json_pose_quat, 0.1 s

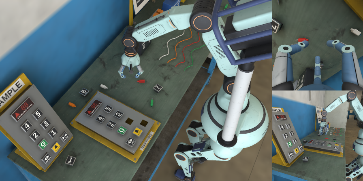R 464 123 74, 0 1 -100, 100 4 0, 57, tips 0 -37 146, 32 18 147, -31 18 146. Base. Camera -20 957 1263, 28 -51 -81, -87 -50 2
{"arm": {"position": [0.464, 0.123, 0.074], "rotation": [0.003, -0.693, -0.721, -0.002], "gripper": 0.057, "thumb": [0.000, -0.037, 0.146], "index": [0.032, 0.018, 0.147], "middle": [-0.031, 0.018, 0.146]}, "base": [0.000, 0.000, 0.000]}

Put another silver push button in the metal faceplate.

{"arm": {"position": [0.502, 0.072, 0.068], "rotation": [-0.001, -0.691, -0.723, -0.001], "index": [0.033, 0.018, 0.147], "middle": [-0.032, 0.018, 0.147]}}
